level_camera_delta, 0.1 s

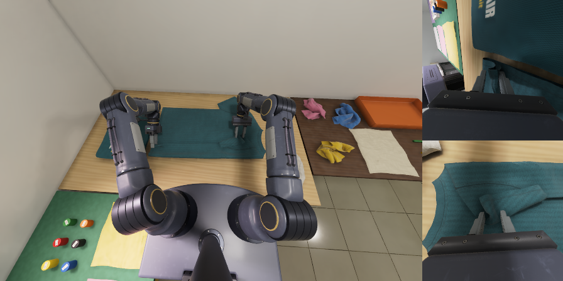R 177 758 465, -4 83 -56, -100 -8 -5, 35. L -338 750 395, -5 67 -74, 4 74 67, 30. Base. Head 3 60. Camera 1544, 0 87 49, 100 0 0

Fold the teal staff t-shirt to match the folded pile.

R501497506 L501500509 B500500500 E501500
